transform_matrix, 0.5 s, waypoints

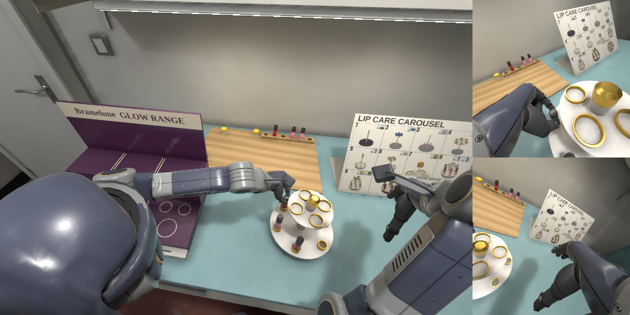R 479 -115 256, 0 0 -100, 100 0 0, 96, tips 15 -12 123, 21 106 124, 4 106 125, -13 107 122, -28 104 102. L 493 116 108, 8 -46 -88, -99 -15 -1, 6, tips 16 -32 124, 16 -61 125, 7 -45 63, -10 -43 56, -22 -42 51. Base. Head 34 45. Camera 101 47 665, 58 39 -71, 56 -83 0
right matrix: 0.000 1.000 -0.003 0.479 1.000 0.000 -0.002 -0.115 -0.002 -0.003 -1.000 0.256; gripper: 0.096; thumb: 0.015 -0.012 0.123; index: 0.021 0.106 0.124; middle: 0.004 0.106 0.125; ring: -0.013 0.107 0.122; little: -0.028 0.104 0.102
left matrix: 0.128 -0.988 0.083 0.493 -0.875 -0.152 -0.459 0.116 0.467 -0.014 -0.884 0.108; gripper: 0.006; thumb: 0.016 -0.032 0.124; index: 0.016 -0.061 0.125; middle: 0.007 -0.045 0.063; ring: -0.010 -0.043 0.056; little: -0.022 -0.042 0.051
base: 0.000 0.000 0.000
head: 0.591 0.792

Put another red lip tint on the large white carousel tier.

right matrix: 0.000 1.000 -0.001 0.480 1.000 0.000 -0.001 -0.116 -0.001 -0.001 -1.000 0.256
left matrix: 0.435 -0.868 0.242 0.456 -0.771 -0.497 -0.398 0.119 0.465 -0.014 -0.885 0.108; gripper: 0.000; thumb: 0.016 -0.044 0.120; index: 0.018 -0.050 0.121; middle: 0.007 -0.044 0.063; ring: -0.010 -0.044 0.056; little: -0.021 -0.041 0.052
base: 0.000 0.000 0.001
head: 0.592 0.792
